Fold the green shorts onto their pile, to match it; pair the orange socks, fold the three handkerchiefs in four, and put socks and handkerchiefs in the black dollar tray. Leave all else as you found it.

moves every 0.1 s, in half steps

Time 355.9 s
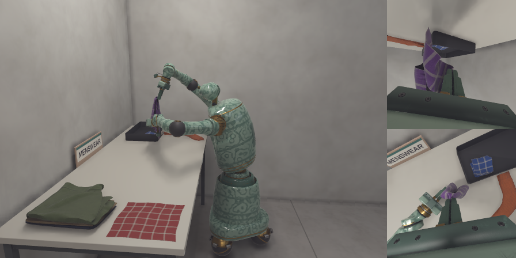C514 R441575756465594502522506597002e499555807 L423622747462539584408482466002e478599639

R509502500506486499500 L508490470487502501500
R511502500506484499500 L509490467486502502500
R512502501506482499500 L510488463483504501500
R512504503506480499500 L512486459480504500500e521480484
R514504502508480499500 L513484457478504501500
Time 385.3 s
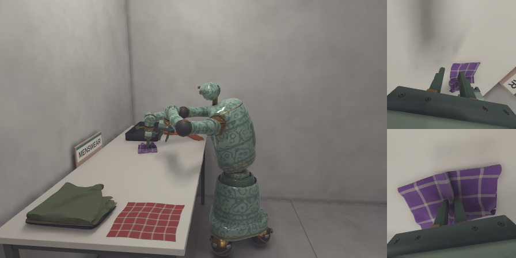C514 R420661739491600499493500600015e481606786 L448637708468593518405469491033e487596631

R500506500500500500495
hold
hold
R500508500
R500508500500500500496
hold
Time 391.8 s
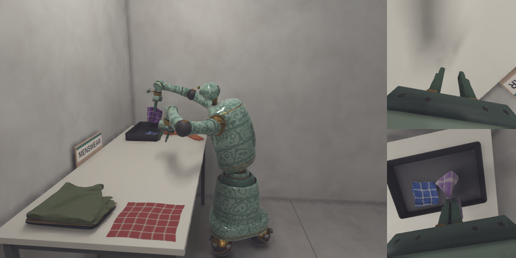C514 R420612849480598507508495600003e499581856 L448637708468593518405469491033e487597631

R503504565504502500500
R503508560
R502510554503502501500
R504512547502502499500
R504510542502502499500
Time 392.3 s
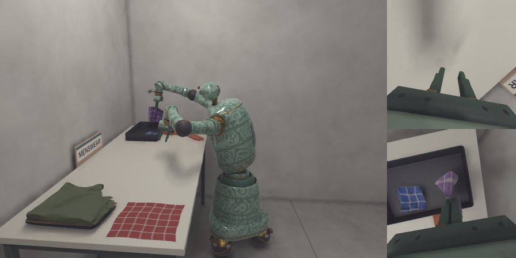C514 R420614864480598509510493599003e500582858 L448637708468593518405469491033e487597631

R503508536
R502508530503502501500
R502506523
R502504519
R501502513502500499500
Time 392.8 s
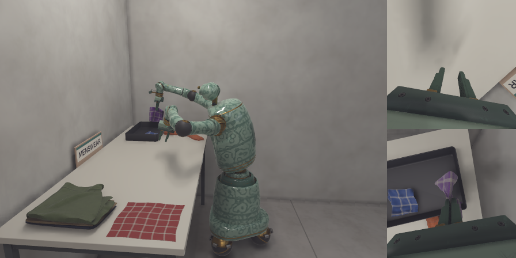C514 R420617872480598510511491599003e501584859 L448637708468593518405469491033e487597631

R501500508
hold
hold
hold
R500502500503500501500
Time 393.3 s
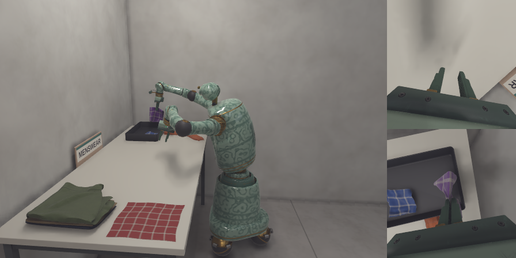C514 R420617873481598511510491599003e500584859 L448637708468593518405469491033e487597631

R500506500504500500500
R499514498507500501500
R499520498511500500500
R500526500514500498500
R499528498517500499500
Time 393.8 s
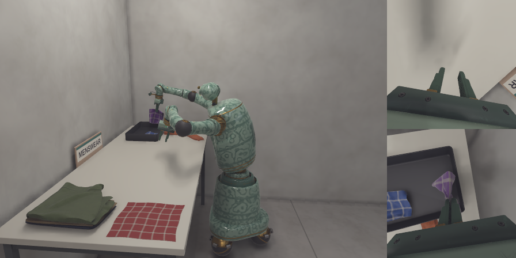C514 R420621872481596519510483598003e501585860 L448637708468593518405469491033e487597631

R501530497517500499500
R501528497517500499500
R501526497517500499500
R500526496517500499500
R500526496514500498500
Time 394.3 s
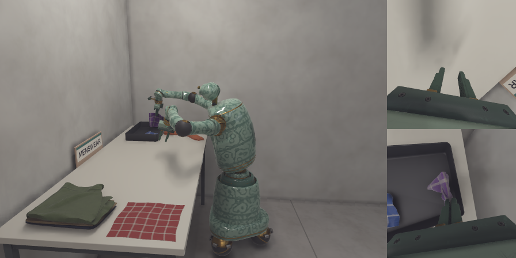C514 R420629872482592534510467594003e501588862 L448637708468593518405469491033e487597631

R502522495513500499500
R503516497511500500500
R502508499506500499500
R500502500
hold
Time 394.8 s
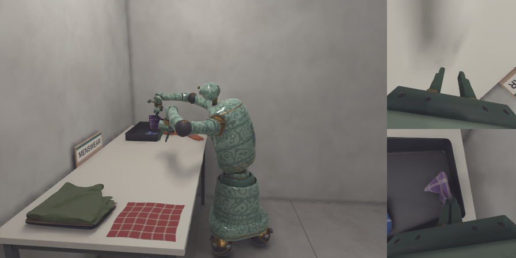C514 R420633871483590541510460591003e500589861 L448637708468593518405469491033e487597631

R502498499
hold
hold
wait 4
R502498499501500497500
R502498499500502496500
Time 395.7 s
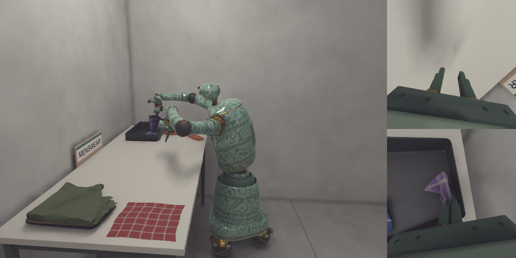C514 R420633871484590541509460591003e500589861 L448637708468593518405469491033e487597631

R500498500499504492500
R501498502497506488500
R501498502496506486500
R500498500496506486500
R500496500496506486500
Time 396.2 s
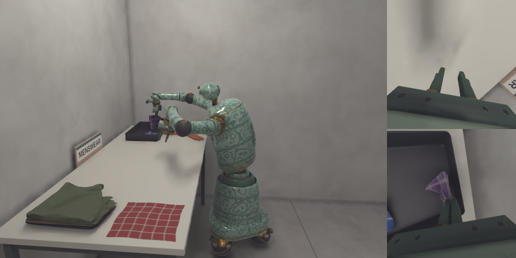C514 R419633871495592539509462592003e494589854 L448637708468593518405469491033e487597631

R502496499496506486500
R503496501496506486500
R501496502497506488500
R500496500498504490500
R502498499499502494500
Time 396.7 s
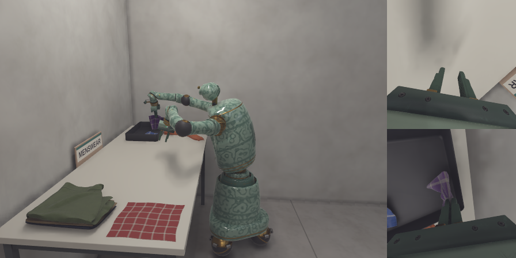C514 R419633871508594535510465593003e486591841 L448637708468593518405469491033e487597631

hold
hold
hold
hold
hold
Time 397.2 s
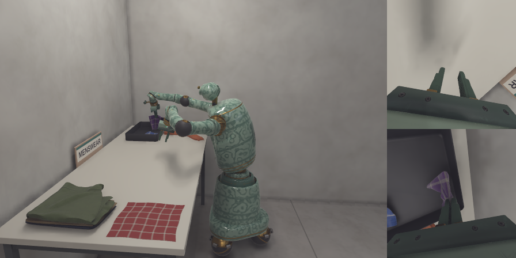C514 R419633871509593535510465593003e485592840 L448637708468593518405469491033e487597631

hold
hold
hold
hold
hold
hold
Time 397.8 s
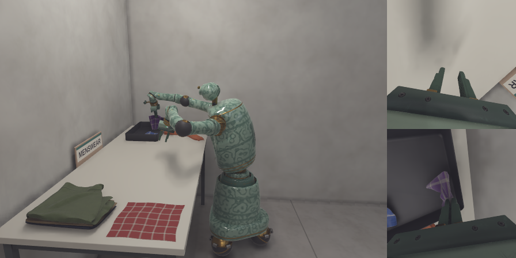C514 R419633871509593535510465593003e485592840 L448637708468593518405469491033e487597631

hold
hold
hold
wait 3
R501496497498500501500
R500494496
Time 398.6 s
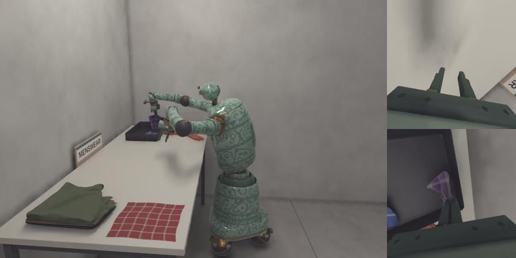C514 R419633871508594534510465593003e485592840 L448637708468593518405469491033e487597631

R501492493496500502500
R501492488495500504500
R501488487494498507500
R501486482493498508500
R500484476491498509500
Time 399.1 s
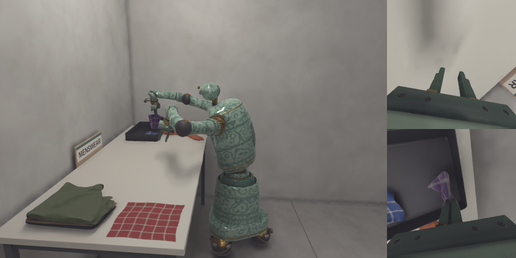C514 R419630867504596529510470595003e488589844 L448637708468593518405469491033e487597631

R500482471489498509500
R501484469488498512500
R500486465486498513500
R498490461486498513500
R499494459486498513500
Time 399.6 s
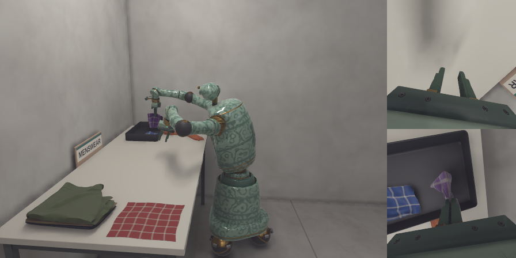C514 R419627858493598519511482598003e494586852 L448637708468593518405469491033e487597631

R499496454485498511500
R499498450483498510500
R498500448484500509500
R500500447484500509500
R499500450484500509500e507520515
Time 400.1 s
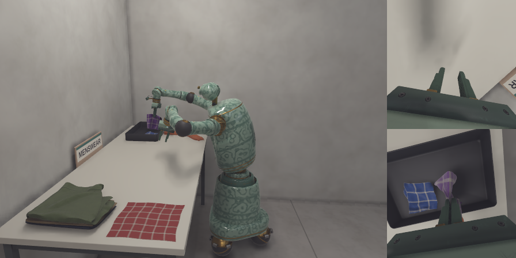C514 R418627845483598505511496599003e497587857 L448637708468593518405469491033e487597631

R500500456483500510500
R499504468483500510500
R500506480483500510500
R500516491482500508500
R503526501478500505500
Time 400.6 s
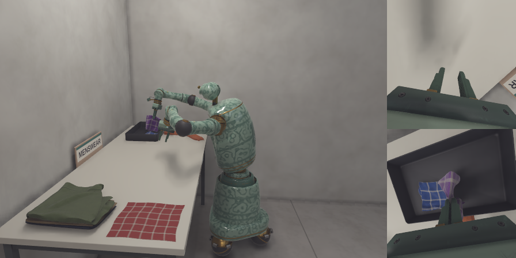C514 R418629839476596490511513599003e499594862 L448637708468593518405469491033e487596631

R501534508477500504500
R501534513480500505500
R504530518486500502500
R506524524489500500500
R504522529489500500500
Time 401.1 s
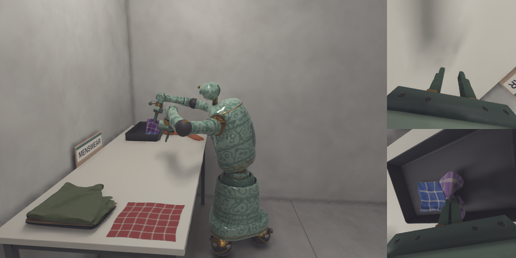C514 R418637844474593476510528596003e503602867 L448637708468593518405469491033e487596631

R503522531489500500500
R505522531491500500500
R504522529493500499500
R504522529493498499500
R504522529
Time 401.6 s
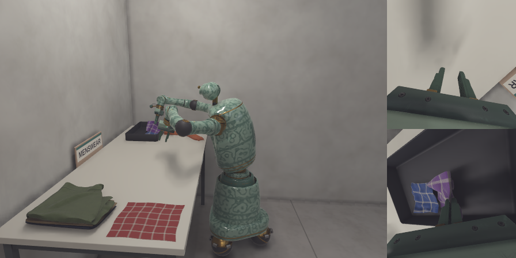C514 R419644852475591468510535593003e505606869 L448637708468593518405469491033e487596631

R504522529496500500500
R505524526496500500500
R505524526494500501500
R504524529496500500500
R504524529495500498500
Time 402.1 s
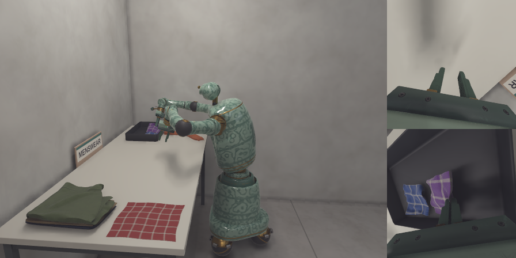C514 R420650859475590464510540591003e505609869 L448637708468593518405469491033e487596631

R505522526495500498500
R504520524496500500500
R504518523496500500500
R504514518
R503512516497498499500
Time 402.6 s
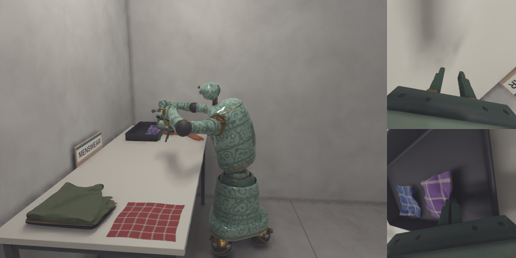C514 R420655865476588460510543590003e504611868 L448637708468593518405469491033e487596631

R504508514
R502506510
R501504506
R502502504
hold
hold
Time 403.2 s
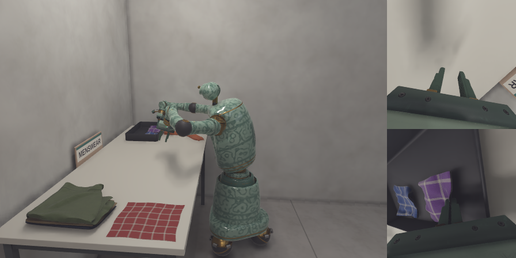C514 R421657867476588459509544589003e503611867 L448637708468593518405469491033e487596631

hold
R500498500498500501510
hold
R501498502
R501496502500500500505
hold
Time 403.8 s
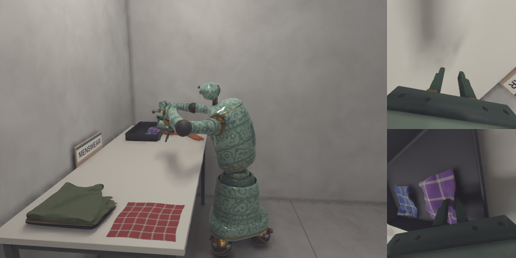C514 R421657867476588458509545589018e502611867 L448637708468593518405469491033e487596631

R500496500
hold
hold
R502498499
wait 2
R502496504502502499500
R502494505
